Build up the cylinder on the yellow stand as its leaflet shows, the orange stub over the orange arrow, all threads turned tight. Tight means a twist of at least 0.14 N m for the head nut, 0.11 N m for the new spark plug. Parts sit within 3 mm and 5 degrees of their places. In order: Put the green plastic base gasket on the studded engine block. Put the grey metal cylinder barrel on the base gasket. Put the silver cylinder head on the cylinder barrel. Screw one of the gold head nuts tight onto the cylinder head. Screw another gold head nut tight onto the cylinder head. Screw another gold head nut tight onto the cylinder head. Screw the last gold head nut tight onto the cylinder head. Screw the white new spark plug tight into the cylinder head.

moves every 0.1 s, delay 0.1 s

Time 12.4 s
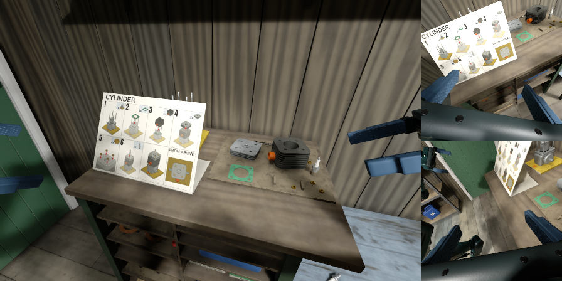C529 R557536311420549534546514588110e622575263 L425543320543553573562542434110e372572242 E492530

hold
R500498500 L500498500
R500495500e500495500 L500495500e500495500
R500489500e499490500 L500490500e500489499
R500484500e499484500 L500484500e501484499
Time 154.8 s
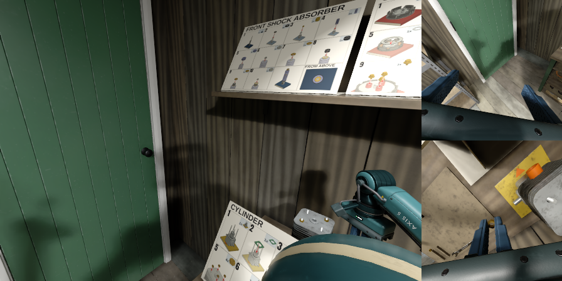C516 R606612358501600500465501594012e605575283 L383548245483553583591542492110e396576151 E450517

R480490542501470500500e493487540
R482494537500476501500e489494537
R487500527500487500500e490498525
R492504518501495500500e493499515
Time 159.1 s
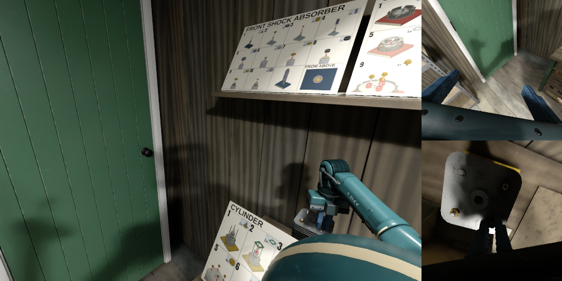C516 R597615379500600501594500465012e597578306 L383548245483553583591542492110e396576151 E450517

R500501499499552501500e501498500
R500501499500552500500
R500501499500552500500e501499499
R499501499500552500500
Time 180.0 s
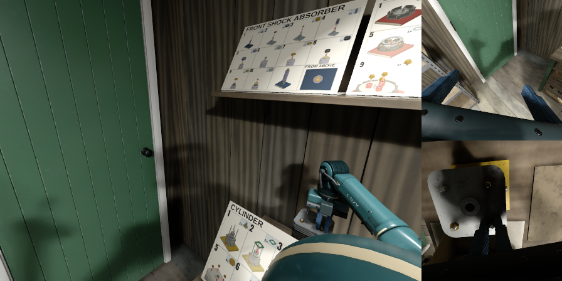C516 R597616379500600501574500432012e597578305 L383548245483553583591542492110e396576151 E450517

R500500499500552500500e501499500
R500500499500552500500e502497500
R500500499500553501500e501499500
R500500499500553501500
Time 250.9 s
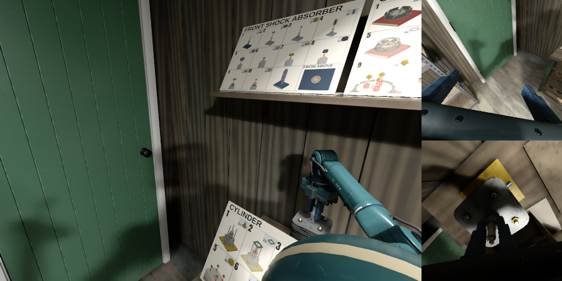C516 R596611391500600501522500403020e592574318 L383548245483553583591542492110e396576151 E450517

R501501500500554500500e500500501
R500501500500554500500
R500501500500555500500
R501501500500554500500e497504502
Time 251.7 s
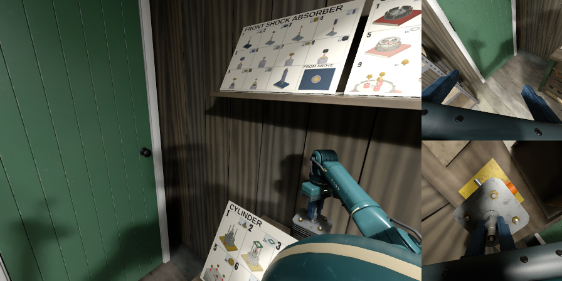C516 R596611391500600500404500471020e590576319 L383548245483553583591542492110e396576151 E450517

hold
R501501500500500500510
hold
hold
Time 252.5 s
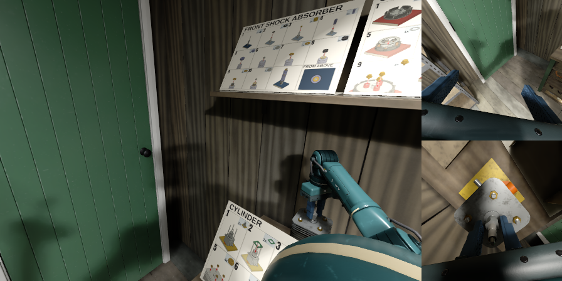C516 R596612391500600500404500471030e590576318 L383548245483553583591542492110e396576151 E450517

R500499500500449500500
R500500500500448500500
R500500500500447500500
R500500500500447500500
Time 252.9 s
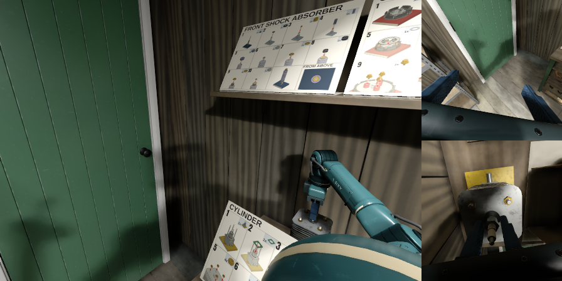C516 R596611391500600500446500416030e592573318 L383548245483553583591542492110e396576151 E450517

R500500500500447500500
R500500500500447500500
R500500500500447500500
R500500500500447500500
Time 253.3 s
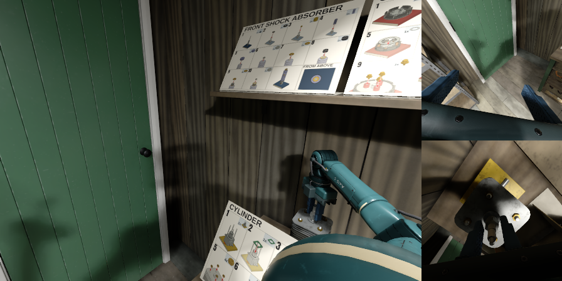C516 R596611391500600500524500403030e594570317 L383548245483553583591542492110e396576151 E450517

R500500500500447500500
R500500500500447500500
R500500500500447500500
R500500500500447500500
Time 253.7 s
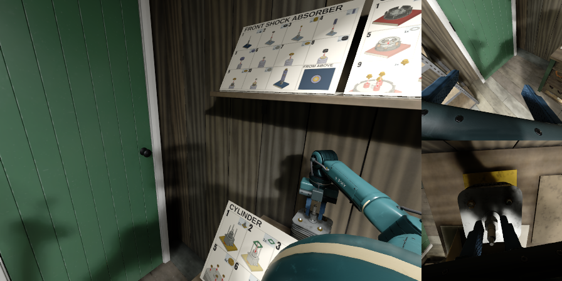C516 R596611391501600500587500450030e595568316 L383548245483553583591542492110e396576151 E450517

R500500500500447500500
R500500500500448500500
R500500500500448500500
R500500500500447500500
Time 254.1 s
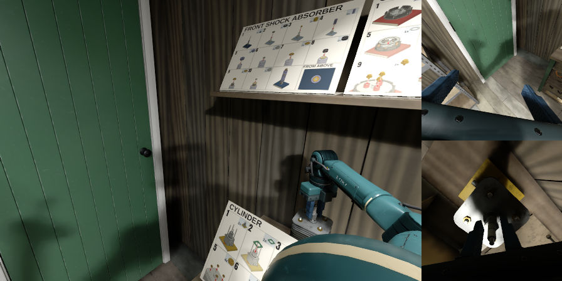C516 R596611391501600501596499528030e596565316 L383548245483553583591542492110e396576151 E450517

R500500500500447500500e499502502
R500500500499447500500
R500500500499447500500
R500500500500447500500
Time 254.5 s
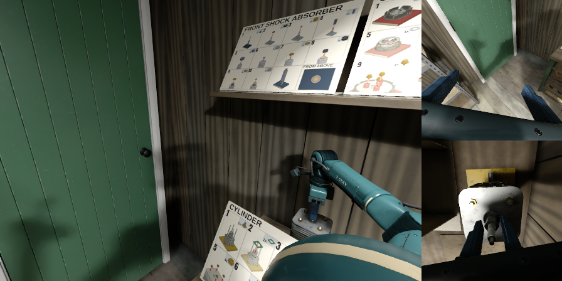C516 R596611391500600500546500589030e596565316 L383548245483553583591542492110e396576151 E450517

R500500500500447500500e499504500
R500500500500448500500
R500500500500447501500
R500500500500450500500
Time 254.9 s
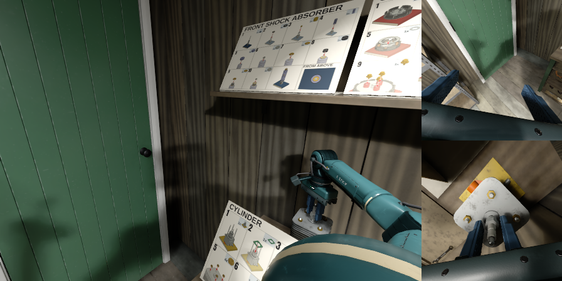C516 R596611391501600500478500598030e596565316 L383548245483553583591542492110e396576151 E450517

R500500500500470500500
R500500500500489500500
hold
R500500500500500500470
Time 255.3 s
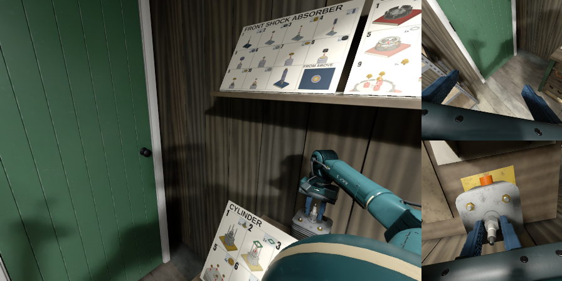C516 R596611391500600501429500570030e597564316 L383547245483553583591542492110e396576151 E450517

hold
hold
hold
R500500500500504500500
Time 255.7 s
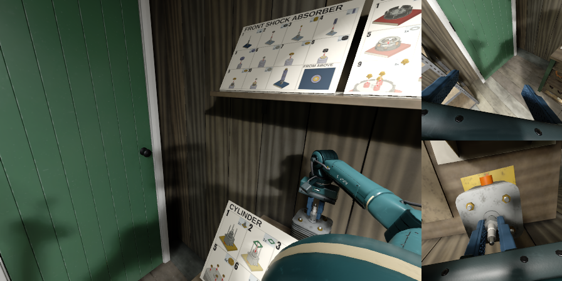C516 R596611391500600501428500569020e597564316 L383547245483553583591542492110e396576151 E450517

R500500500500523500500
R500500500500543500500
R500500500500551500500
R500500500500553500500
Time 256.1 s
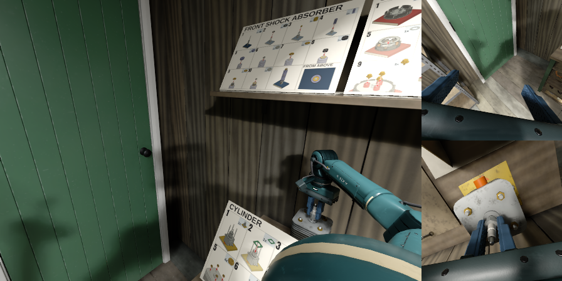C516 R596611391500600500455500589020e596565316 L383547245483553583591542492110e396576151 E450517

R500500500500553500500
R500500500500553500500
R500500500500552500500
R500500500500553500500
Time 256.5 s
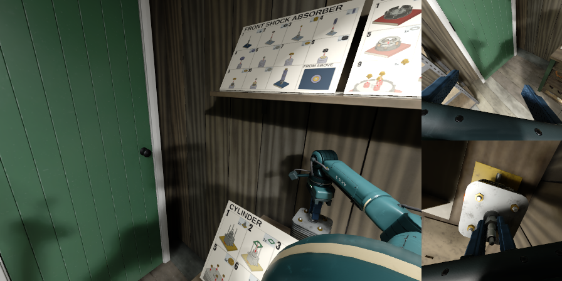C516 R596611391500600500533500594020e595567316 L383547245483553583591542492110e396576151 E450517

R500500500500553500500
R500500500500552500500
R500500500500553500500e495509502
R500500500500553500500
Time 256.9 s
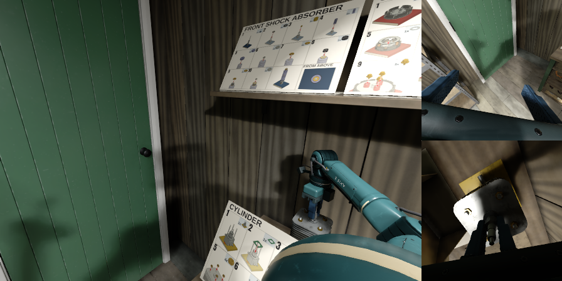C516 R596611391500600500586500551020e594569317 L383547245483553583591542492110e396576151 E450517

R500500500500553500500
R500500500500553500500
R500500500500553500500
R500500500500553500500
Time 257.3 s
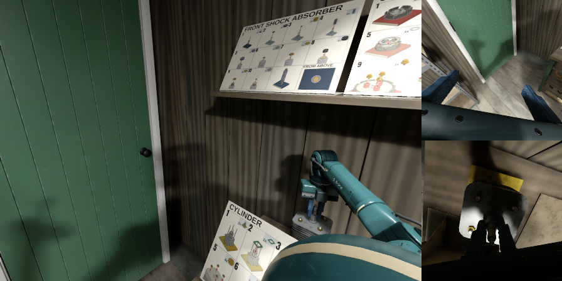C516 R596612391500600500596500472020e592573317 L383548245483553583591542492110e396576151 E450517

R500500500500553500500e499501500
R501500500500552500500
R501500500500552500500e501499500
R500500500500553499500
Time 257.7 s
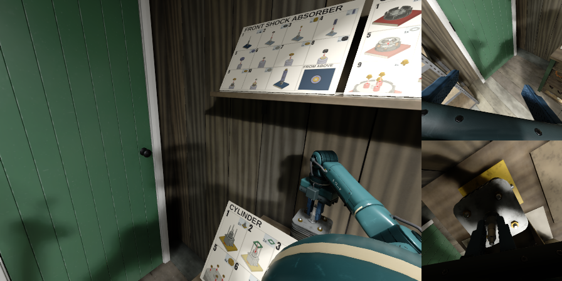C516 R596612391500600500547500412020e591574318 L383548245483553583591542492110e396576151 E450517

R500500500500554499500e501499500
R500500500500553500500
R501500500500553500500e499501501
R501500500500552500500
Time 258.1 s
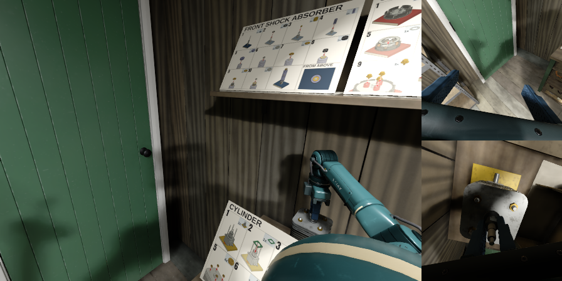C516 R596612391500600500468500405020e591574318 L383547245483553583591542492110e396576151 E450517

R501500500500553500500
R500500500500549500500
R500500500500530500500
R501499500500510500500
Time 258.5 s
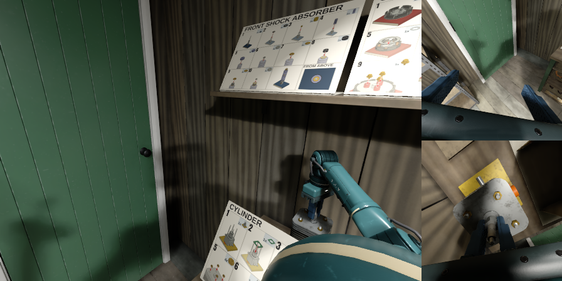C516 R596612391500600500407500464020e590576318 L383548245483553583591542492110e396576151 E450517

hold
hold
R500499500500500500510
hold
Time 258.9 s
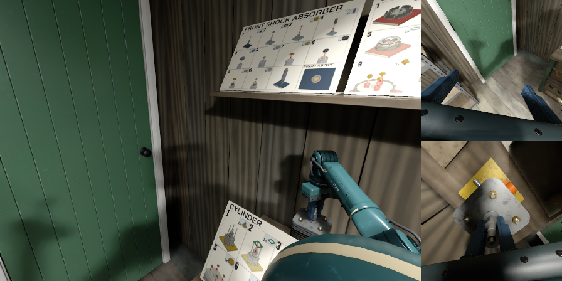C516 R596612391500600500404500473020e590577318 L383548245483553583591542492110e396576151 E450517

R500500500
hold
R500500500500488500500
R500500500500466500500
